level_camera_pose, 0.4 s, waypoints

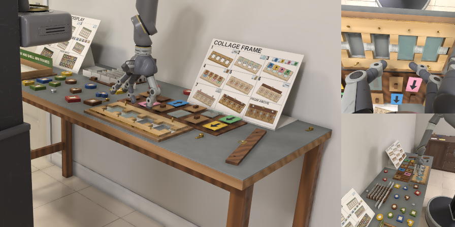R -80 471 1549, 0 100 0, -75 0 66, 58, tips 0 -42 176, 30 124 157, 0 40 178, -30 123 159. Base. Camera 539, 2 32 95, 100 -6 0
R480618637500600500425500566058t500500500i500500500m500500500r500500500 B500500500

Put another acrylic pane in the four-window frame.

R514619644500600500427500568059r500503497
